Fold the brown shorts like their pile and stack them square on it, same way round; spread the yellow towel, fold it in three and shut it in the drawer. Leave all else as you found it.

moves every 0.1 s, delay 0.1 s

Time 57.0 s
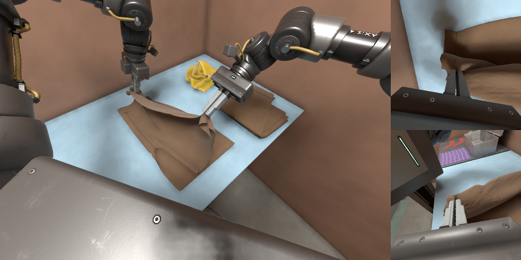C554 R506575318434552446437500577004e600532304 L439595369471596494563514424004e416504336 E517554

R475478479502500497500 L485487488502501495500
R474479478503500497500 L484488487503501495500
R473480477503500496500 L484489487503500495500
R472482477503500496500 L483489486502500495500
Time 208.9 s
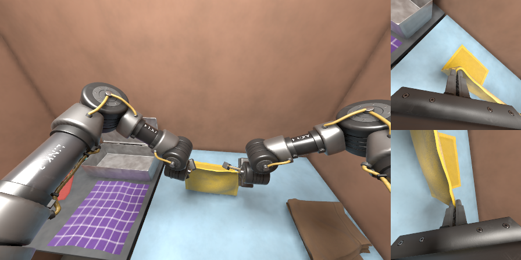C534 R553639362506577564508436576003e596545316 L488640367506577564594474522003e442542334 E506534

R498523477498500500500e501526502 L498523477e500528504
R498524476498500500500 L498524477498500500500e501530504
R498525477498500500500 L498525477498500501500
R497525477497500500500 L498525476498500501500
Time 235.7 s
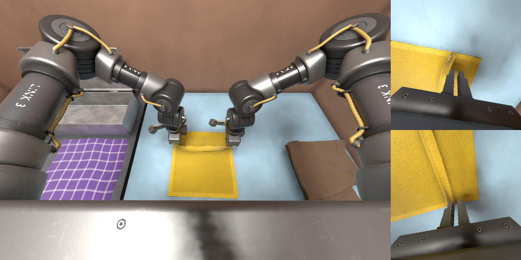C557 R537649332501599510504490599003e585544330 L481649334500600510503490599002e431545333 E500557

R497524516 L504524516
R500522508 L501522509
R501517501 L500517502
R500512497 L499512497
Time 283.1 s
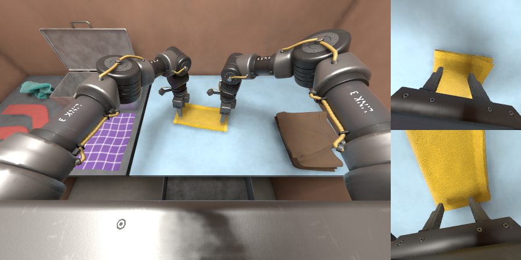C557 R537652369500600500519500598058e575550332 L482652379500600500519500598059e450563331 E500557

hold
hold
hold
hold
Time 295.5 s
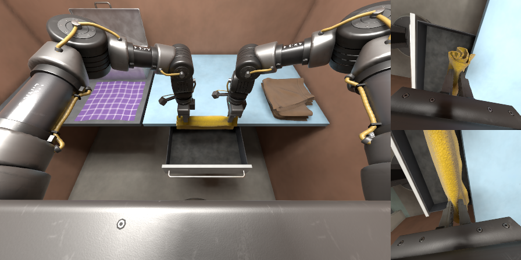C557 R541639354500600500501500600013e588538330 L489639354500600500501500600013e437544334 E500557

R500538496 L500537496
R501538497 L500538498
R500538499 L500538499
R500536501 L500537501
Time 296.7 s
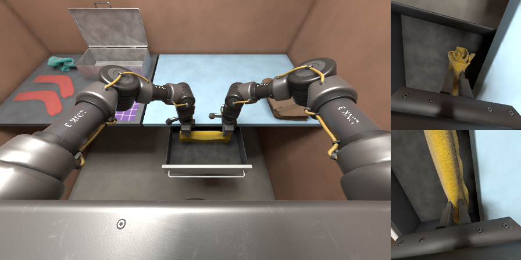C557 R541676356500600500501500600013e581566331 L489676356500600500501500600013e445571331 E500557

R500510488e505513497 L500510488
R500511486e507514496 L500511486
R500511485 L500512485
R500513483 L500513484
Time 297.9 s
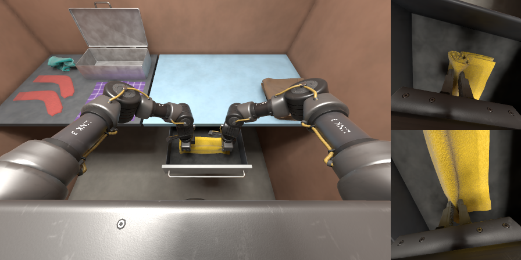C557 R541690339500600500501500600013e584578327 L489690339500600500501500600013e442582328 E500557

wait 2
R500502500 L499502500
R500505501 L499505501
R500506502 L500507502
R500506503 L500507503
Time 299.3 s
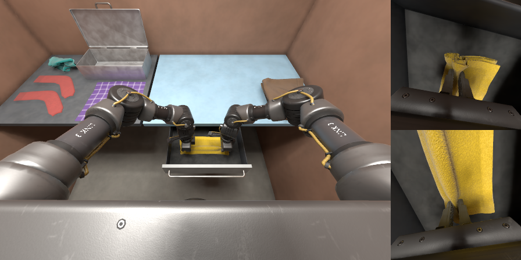C557 R541694341500600500500500600013e584583326 L489694342501600500501500600013e444585328 E500557

R502504501500500500510 L499503502500500501510
R502504500500500500504 L499503501500500501504
R501504499500500499511 L499503500500500500511
R501503498 L499503498
R501503496500500500508 L499502496500499500513
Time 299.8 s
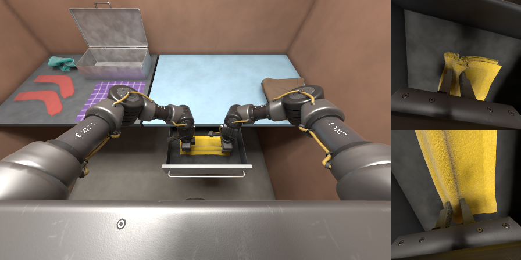C557 R541694341500600500500500600023e584583326 L489694341500600500501500600018e444584327 E500557

R501503495 L499502495
R501503495500500500507 L499502495500500501507
R501503495 L500503495
R501502495500500499507 L499502496500500500507
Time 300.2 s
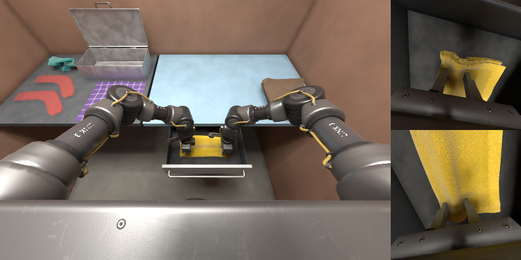C557 R541694339500600500500500600038e585583326 L489694339500600500501500600038e443584327 E500557

R501503494 L499502495
R500503495500500500507 L499502495500500500507
R500503495 L500503495
R500502495499501500506 L500502496499500501506
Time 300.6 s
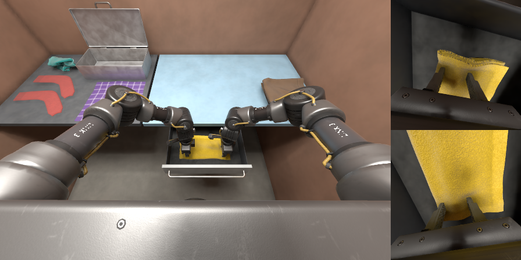C557 R541694337500600501500499600052e586583325 L489694338500600501501499600052e443585328 E500557

R501503495 L500502495
R501503495 L500502496
L499503496
R500502497 L499502497
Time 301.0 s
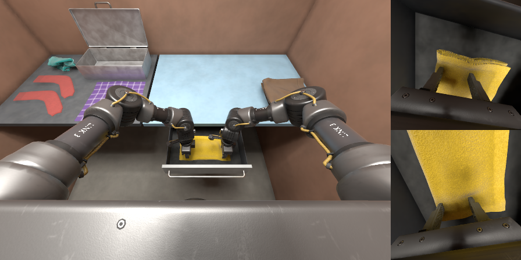C557 R541694336500600500501500600058e586584325 L489694336500600500501500600058e443585327 E500557

hold
R500503498500500500503 L500502499500500500503
L500502499500500500503
L500502499499500500503
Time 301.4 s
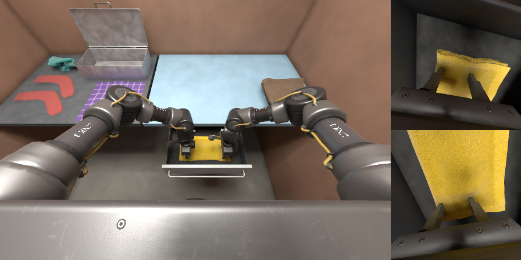C557 R541694335500600500501500600058e586584325 L489694336500600500501500600058e442585327 E500557

L499502500499500500497
hold
hold
hold
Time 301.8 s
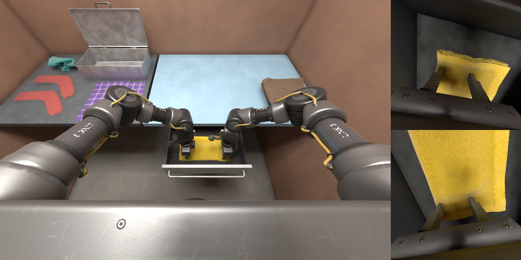C557 R541694335500600501501499600061e586584325 L488694336500600500501500600058e442585327 E500557

R500498500 L500498500
R500493500 L500493501
R500485500 L500485501500500500503
R500476500500500500497 L500476500500500500494
R501466500 L499466499
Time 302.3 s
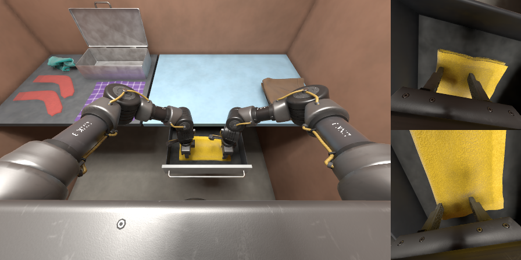C557 R541691335500600500501500600061e587582325 L488691335500600500501500600058e441583328 E500557

R502459499 L498459499500500500485
R505453499 L497456497
R510450499 L497456495500500500492
R516448499 L495457493
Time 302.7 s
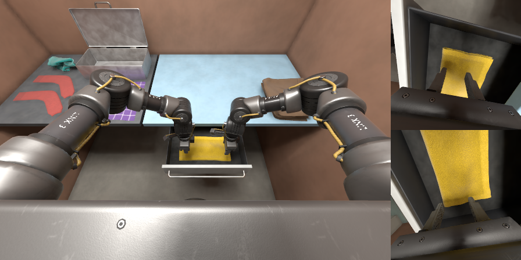C557 R542675335500600501501499600058e592571327 L488676335500600500501500600044e437572331 E500557

R520453499 L495463491
R515470500499500500503 L497477493
hold
R501500500
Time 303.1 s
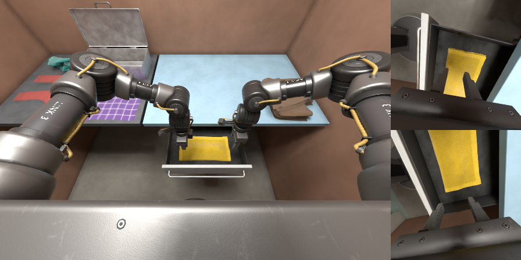C557 R548657335500600501501499600061e601558326 L486661332500600501501499600036e433562333 E500557

hold
hold
hold
hold
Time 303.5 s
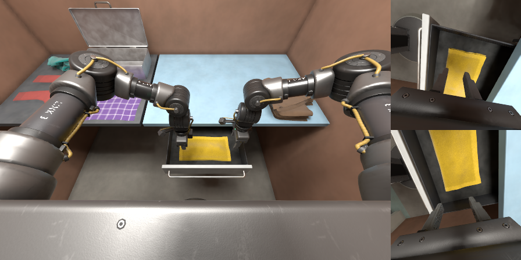C557 R549657334500600500501500600061e601557326 L486661332500600500501500600036e433562333 E500557

hold
L504500487503500500500e507500500
L508500472506500500494e513501500
L512501460509500500500e524505499
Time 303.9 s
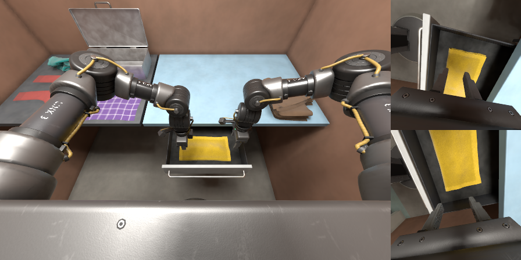C557 R549657334500600500501500600061e601557326 L487661328500600503501497600036e436562333 E500557

L513503455511500500492
L515506453513500500500e555507493
L515510453513500500500e571505487
L513514458512500500500
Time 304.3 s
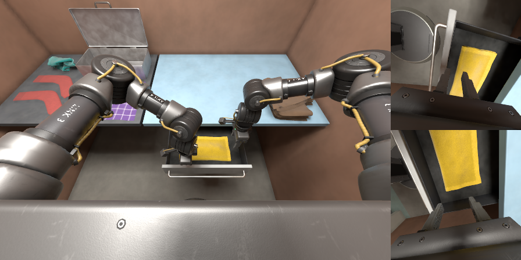C557 R549657335500600500501500600061e601557326 L492662313500599517501483599028e448565332 E500557

L511519462511499500500
L508523471508499500500
L506527480506500500500
L503526492504500501500
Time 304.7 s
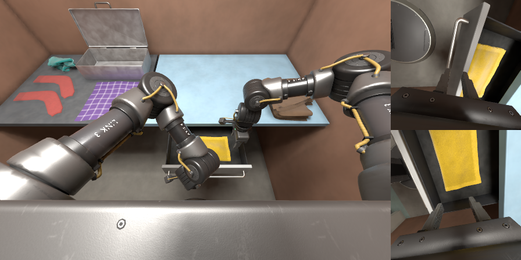C557 R549657335500600500501500600061e601558326 L496669298501595531501469595028e473573323 E500557

L502522498e500523492
L500513501e493515498
hold
hold
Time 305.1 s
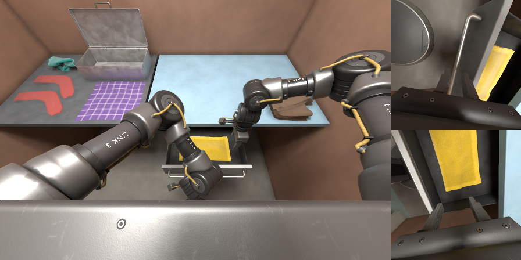C557 R549657334500600500501500600061e601558326 L497678296500594535501465594028e476582318 E500557

hold
hold
hold
L500510504
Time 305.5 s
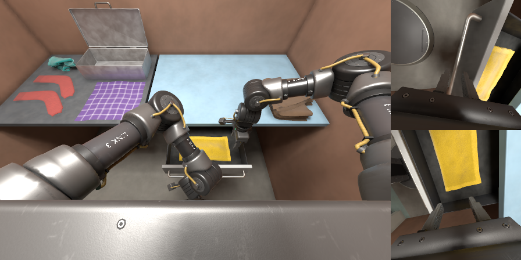C557 R549657334500600500501500600061e601558326 L497678296500594534501466594028e476582319 E500557

L500519507
L500522508e481519502
L500518507e478521501
L500513506e483516500
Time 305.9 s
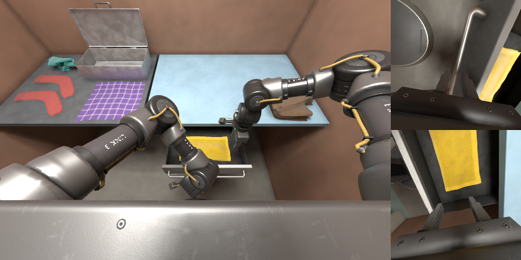C557 R549657334500600500501500600061e601558326 L497685298500594534501466594028e472587319 E500557

L499509504
L500505501
hold
hold
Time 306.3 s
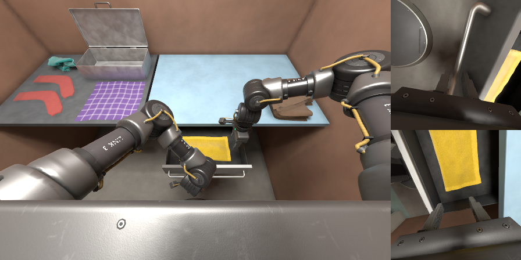C557 R549657335500600500501500600061e601558326 L497689300500594534501466594028e467591318 E500557

L500499500500500499472
hold
L500500500500500500500
hold
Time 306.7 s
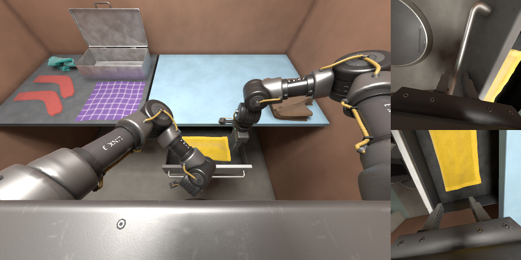C557 R549657334500600500501500600061e601558326 L497688300501594534501466594020e467591319 E500557

hold
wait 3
L500500504501500500500
L500500507503500500500
L500500512505500500500
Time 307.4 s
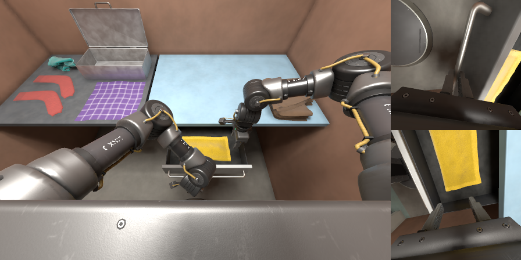C557 R549657335500600500501500600061e601558326 L497689300500594534501466594012e467591319 E500557

L500499518507500500500
L500499523509500500500
L500499527511500500500
L500499530513500500500e503506496
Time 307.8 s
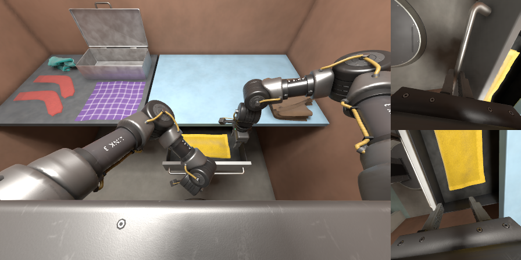C557 R549657335500600500501500600061e601558326 L497688305500591542500458591012e468591318 E500557

L500499533514500500500e499510495
L500499535515500500500e499511495
L500499536516500500500e498512494
L500499536516500500500e496513494
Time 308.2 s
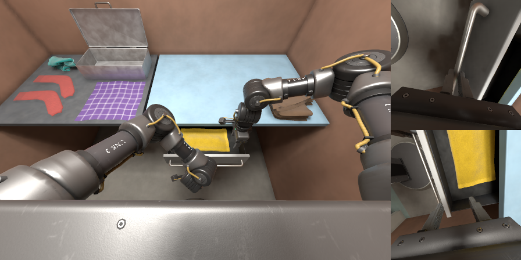C557 R549657335500600500501500600061e601557326 L498688316500582557500443582012e468594317 E500557

L501498536515500500500e493513495
L500498536515500500500e491513496
L500498536514500500500e491509498
L500498536513500500500e492504500
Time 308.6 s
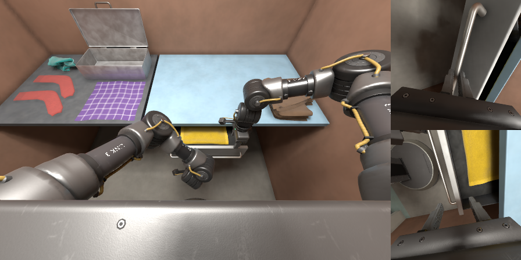C557 R549657335500600500501500600061e601558326 L498688328500570571500429570012e466599315 E500557

L500498536512500500500e493500502
L500498536512500500500e496499503
L500498535511500500500e498497503
L500497534511500500500e500497502
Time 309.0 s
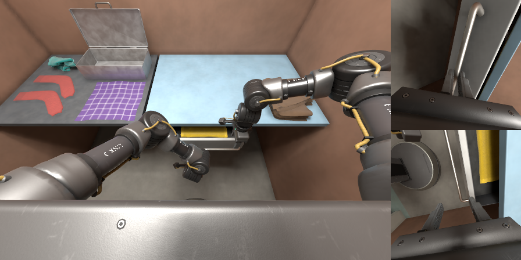C557 R549657335500600500501500600061e601557326 L498688341501559581500419559012e463600315 E500557

L500497534511500500500e502497501
L500497534511500500500e503498500
L500497532510499500500e503498500
L500497530508499500500e502499499
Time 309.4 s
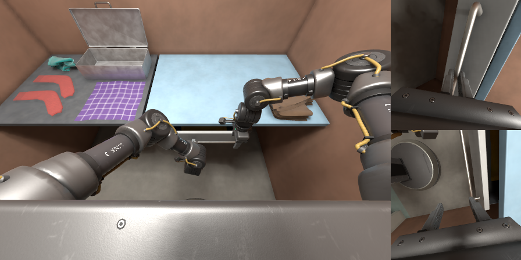C557 R549657335500600500501500600061e601557326 L498687353501548588500412548012e464599316 E500557

L500497528507500500500e502499500
L501497527506500500500e500499501
L501497526505500500500e499499501
L501497523504500500500e497500501
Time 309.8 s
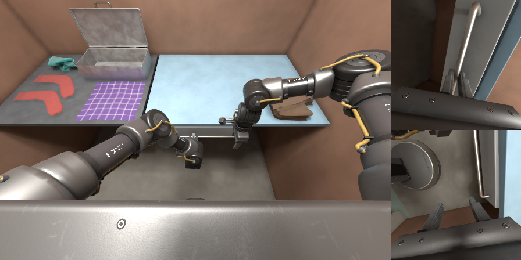C557 R549657335500600500501500600061e601557326 L498687362501542591500409542012e464598316 E500557

L500497520504500500500e495501501
L500497518504500500500e494502501
L500497515e495502500
L500497511e498501500
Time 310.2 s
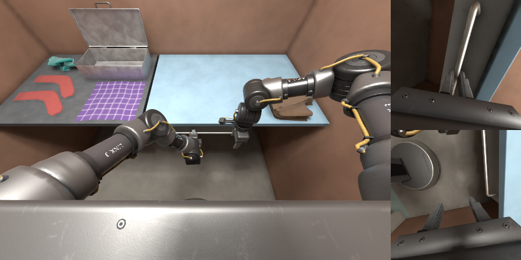C557 R549657335500600500501500600061e601557326 L498687368501539592501408539012e462599316 E500557

Le500501500
hold
L501497505502500500500
hold
L501497507
L501497509502500500500e499501500
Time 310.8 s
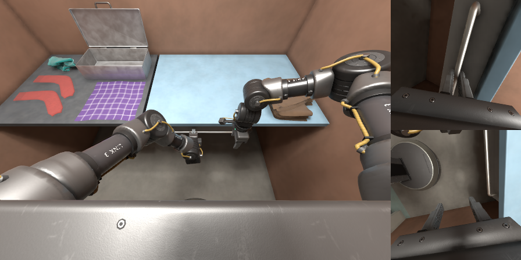C557 R549657335500600500501500600061e601558326 L498687369501538592500408538012e461599316 E500557

L501497512e496501501
L501497513
L500497513502500500500
L501497511
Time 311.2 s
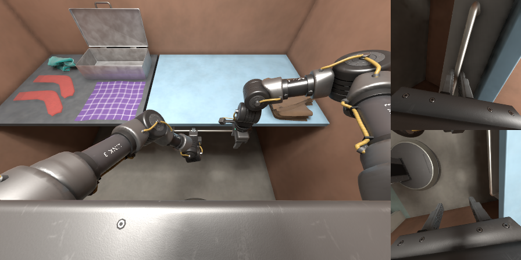C557 R549657335500600500501500600061e601557326 L498687372501538593500407538012e460600316 E500557

L501497509
hold
L501497505
hold
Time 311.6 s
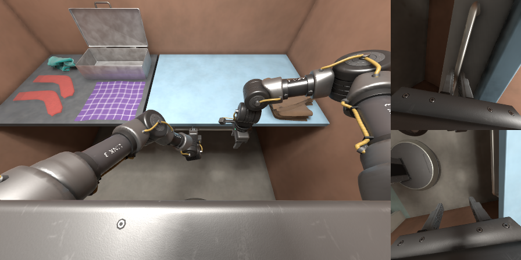C557 R549657334500600500501500600061e601557326 L498687374501537593500407537012e461599316 E500557

hold
L501497504
L501497506e497501500
L501497507
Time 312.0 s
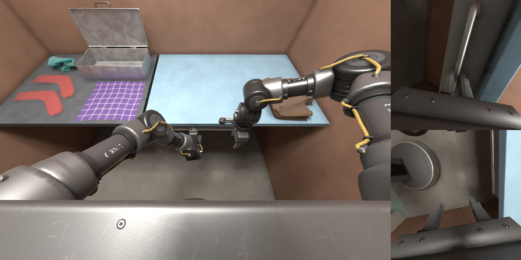C557 R549657335500600500501500600061e601557326 L498687374501537593500407537012e461600316 E500557

L500497509
hold
hold
hold
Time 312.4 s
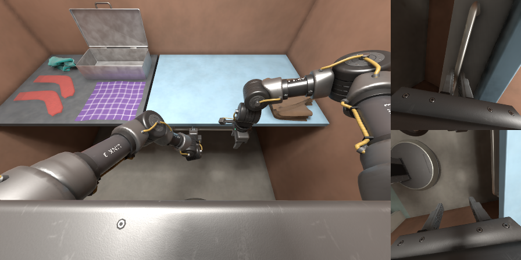C557 R549657335500600500501500600061e601558326 L498687374501538593500407538012e460600317 E500557

hold
L501495514502500500500
L501493519503500500500
L501493520e500501500
L501493521504499500500e499501500
hold
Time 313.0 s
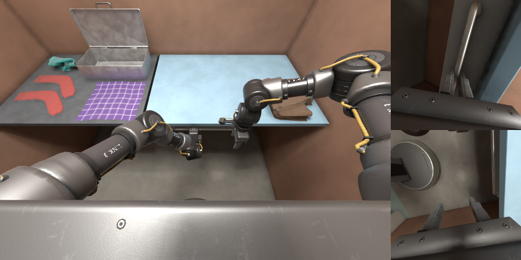C557 R549657335500600500501500600061e601558327 L498688375501538593500407538012e460601317 E500557

hold
hold
hold
L500494509503500500500e498499501
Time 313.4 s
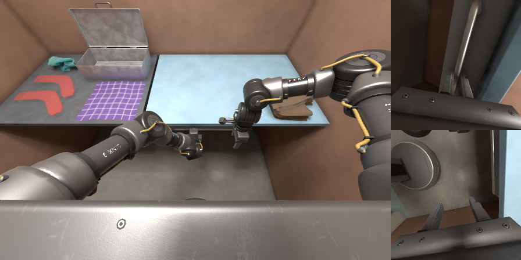C557 R549656335500600500501500600061e601557327 L498687376500538593500407538012e459601317 E500557

L499497502502500500518e494501500
L499497501e495501500
L500498500
hold
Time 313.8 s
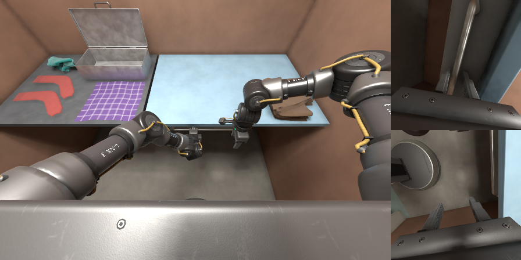C557 R549657334500600500501500600061e601558325 L498687375500537593500407537030e457601316 E500557

hold
L500500498
L500499496500500500504
L500496491
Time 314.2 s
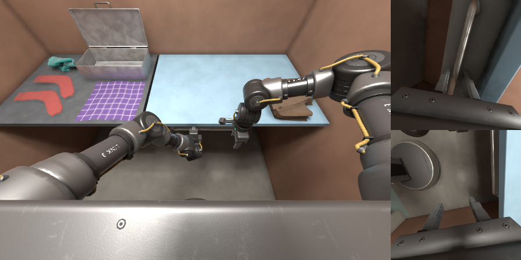C557 R549657334500600500501500600061e601558326 L498687374500536593500407536030e457602316 E500557

L500493485500500500510
L499490477
L499488470500500500506
L500487464
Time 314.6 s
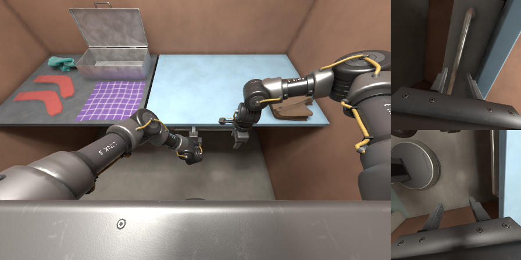C557 R549657334500600500501500600061e601558326 L498684367501536593500407536046e455600318 E500557

L500486465
L500490477
L500496491
hold
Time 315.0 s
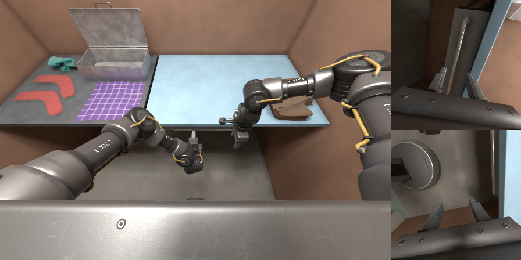C557 R549657335500600500501500600061e601558326 L498679356501537593500407537046e451599319 E500557

hold
hold
R500496495500500500519 L498492490495500500524
R500493490500500500539 L496483480489500500540
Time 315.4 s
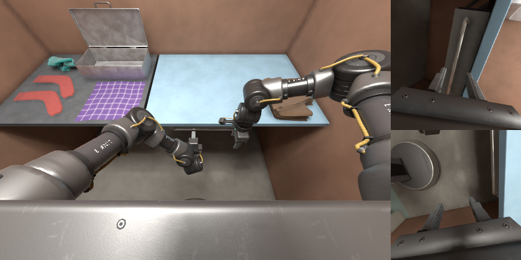C557 R549657334500600500501500600061e601558326 L498679355501537593500407537046e451600319 E500557

R499491488 L493477473486500500540
R499492487500500499540 L491475469486500500540
R499492487500500499540 L490474469486500500540
R500492488500500500540 L489475473487500499535
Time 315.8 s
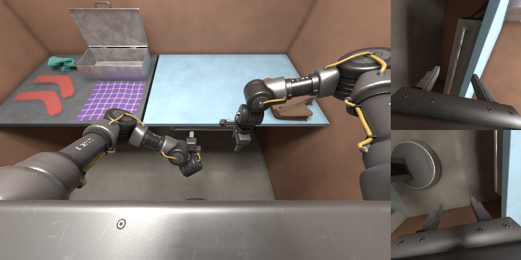C557 R549654330500600500501500600072e602556326 L495670344500554584501416554083e434601319 E500557

R500495493500500500531 L492483483492500500500
hold
R500500500 L501499499500500500500
hold
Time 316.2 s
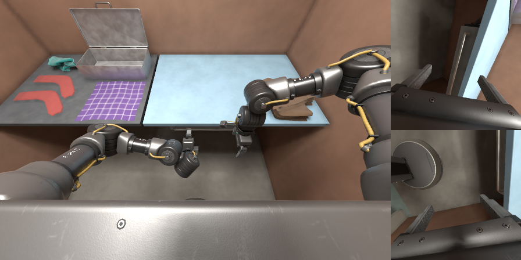C557 R549652327500600500501500600110e602555326 L493665338500562578501422562110e421610312 E500557

hold
hold
hold
hold
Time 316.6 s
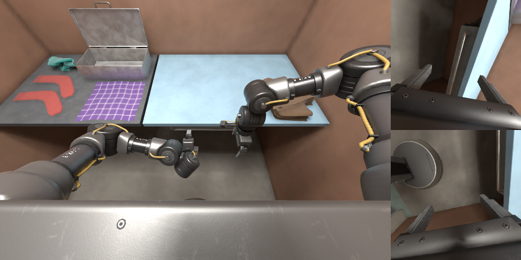C557 R549652327500600500501500600110e602555326 L493665338501562578500422562110e421610312 E500557

L500500501
hold
hold
hold
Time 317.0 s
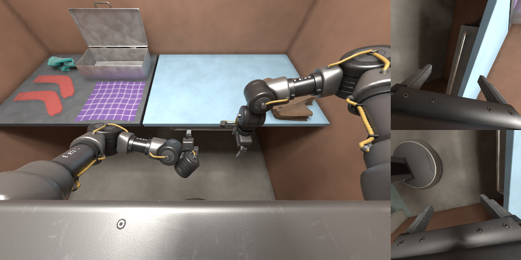C557 R549652327500600500501500600110e602555326 L492665338500562578500422562110e421610312 E500557

hold
hold
hold
hold
